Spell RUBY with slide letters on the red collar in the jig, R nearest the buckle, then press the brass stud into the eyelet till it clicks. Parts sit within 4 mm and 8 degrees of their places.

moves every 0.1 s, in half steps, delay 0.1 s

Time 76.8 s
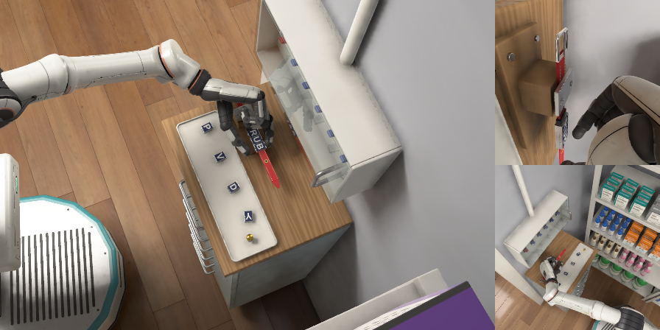C570 R513820379535550421592496539021t520537676i522597678m509562596r486559585l469558576e384734364

R491492414498516499500m500500503r500499507
R517496422499520502500m500500503r500500503l500501504
R528500430499522502500m500500503r500500503l501500502
R523498431500522500500m500500503l501500502
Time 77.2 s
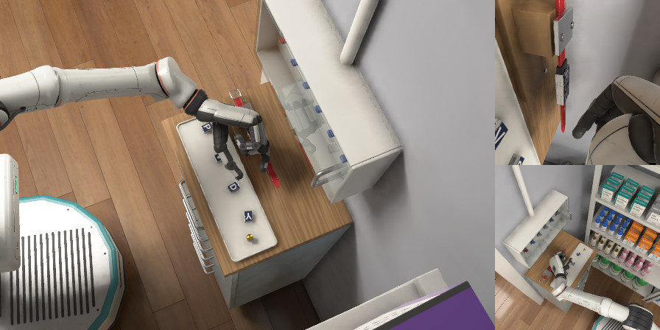C570 R512819361526549417596497528022t521536676i522597678m509562600r486557592l469556583e386734359

R500498430500522500500m500500503
R478500429500520500500m499500503
R476514443501516498500m499500503
R484526460500512500500
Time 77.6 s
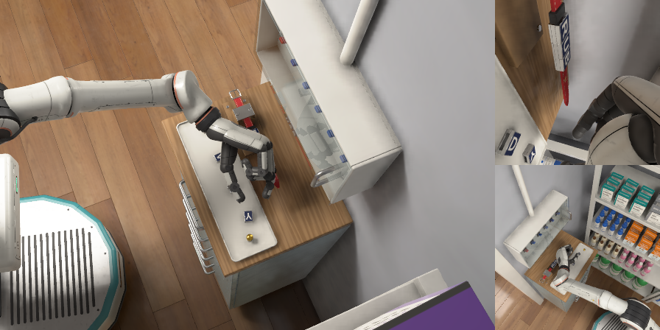C570 R511820346513550414599496513022t521536676i522597678m509561604r486558594l470556585e388734356

R492530480500506500500
R496522492
R497510498500500500500
hold
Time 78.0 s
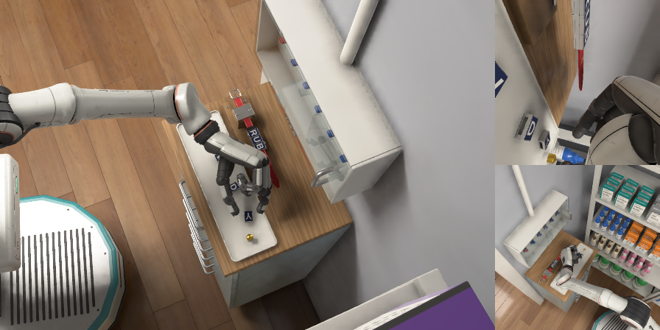C570 R509825343510550414600496509022t521536676i522597678m509561605r486558594l470556585e389735356

hold
hold
R498512499
R498526499
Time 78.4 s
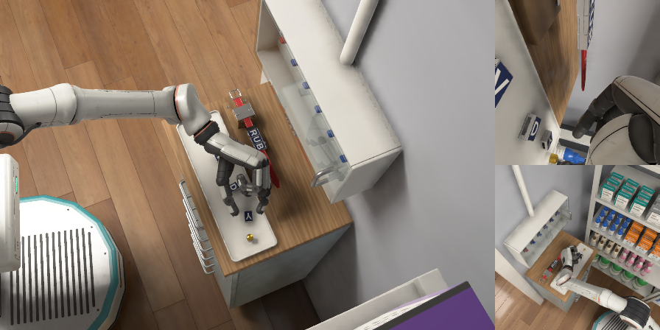C570 R509827343510551414600496509022t521536676i522597678m509561605r486558594l470556585e390736356

R498532499500502500500
R498530499
R498526499
R499518497
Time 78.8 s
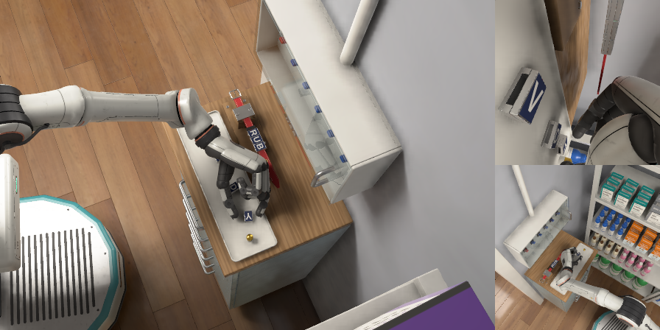C570 R509834343509550414600496508022t521536676i522597678m509561605r486558594l470556585e393739358

R498512496
R497508498
hold
hold
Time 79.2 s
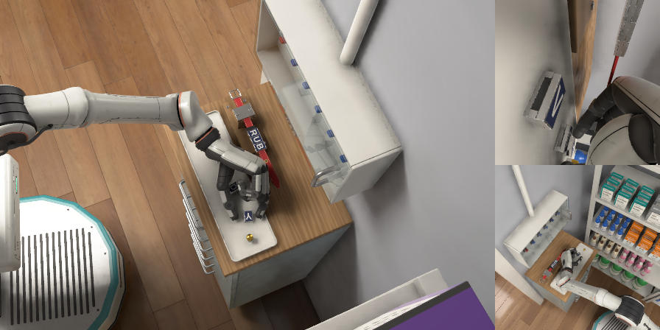C570 R509836343509550414600497508022t520536676i522597678m509561605r486558594l470556585e393740358

Rt501499500
hold
Rt501502500i499497500
Rt501504500i499495500
Ri500495500
Rt501504500i500494500
Rt501504501i500494500
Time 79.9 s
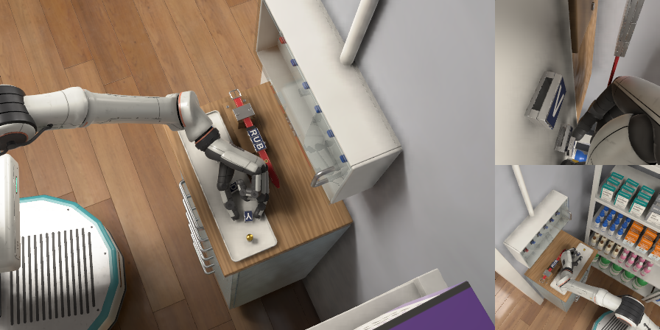C570 R509836343509550414600497508016t520540676i522593678m509561605r486558594l470556585e393740358

Ri500494500
Rt501504500i500493500
Rt501507500i501493500
Ri501493500
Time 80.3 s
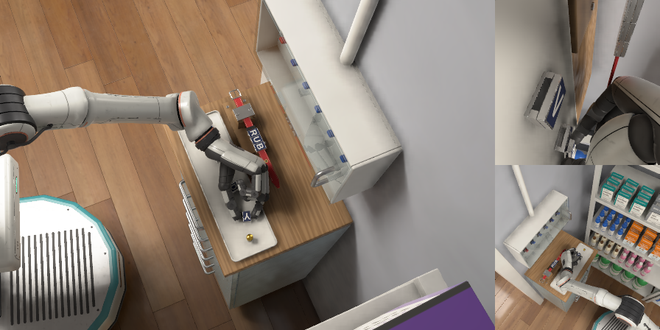C570 R509836343509550414600497508008t520544677i522584679m509561606r486558594l470556585e393740358

Rt501506500i501493500
Rt501504498i500494498m500500499r500500499
Rt502510497i502489496m500500496r500500496l500500497
Rt502514495i502486494m501499495l501500496
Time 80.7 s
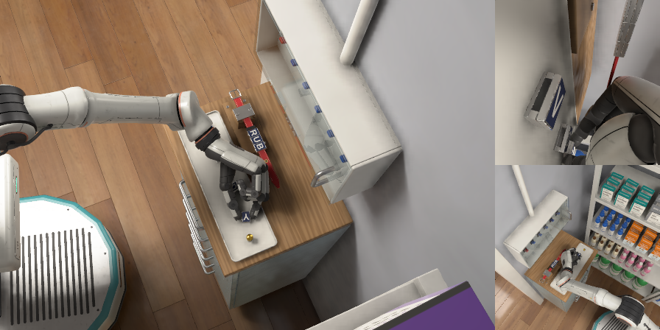C570 R509836343509550414600496508006t520545677i522582679m508562604r486558593l470556584e393740358

Rt502510497i502492497m500500495r500500496
Rt502508498i501494498m500500495r500500496l501501496
Rm500500495r500500496
Ri501493498m500500496r500501496l500501497
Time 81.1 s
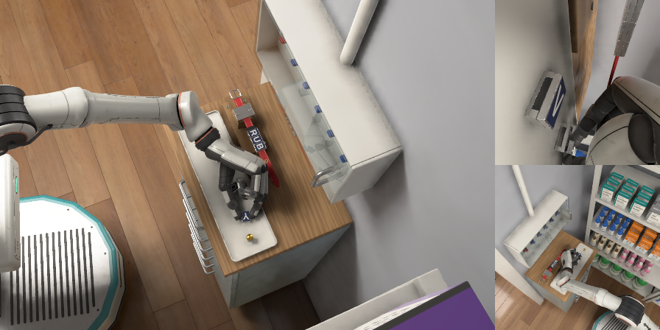C570 R509836343509550414600496508005t521545677i523582678m509562598r486557587l470557579e393740358

Rm500500496r500501496l500501497
Rm500500496r500501496l500501497
R499498497500498500500m500500496r499501496l500501497
R498488496502494501500
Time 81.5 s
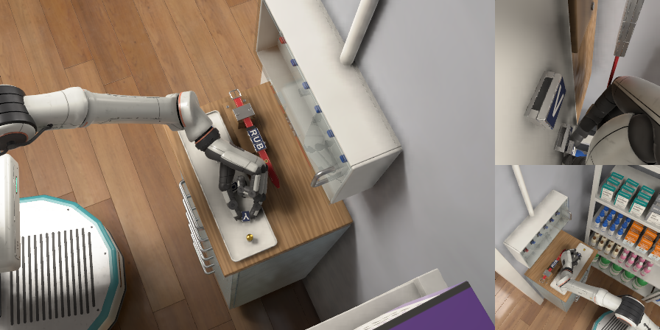C570 R509836343509550414600497509005t521545677i523582678m509562593r486558583l470558575e393740358

R497478498503488499500m500502498r499502498l500501498
R493478496503478499500m500502498
R491486496503468499500t501510497i501491497r500502498
R492492494504464501500t501512497i501489497m500500498l500500499
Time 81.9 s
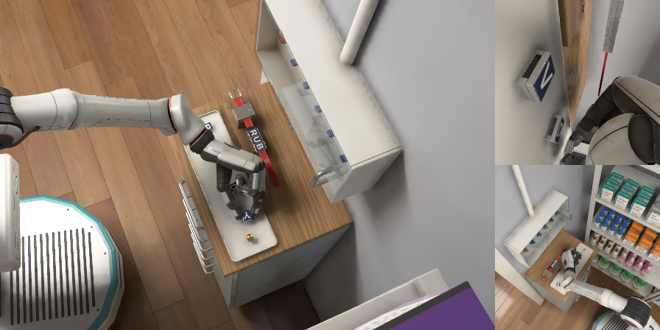C570 R509832343522551417597496524006t521546677i523582678m509564591r485560581l469559573e387733354

R492496494506464502500t501513497i502488496
R495498494506464502500t501514496i502486495m500500499
R495498494506464502500t501515496i502485495
R494498491506464502500i502485495
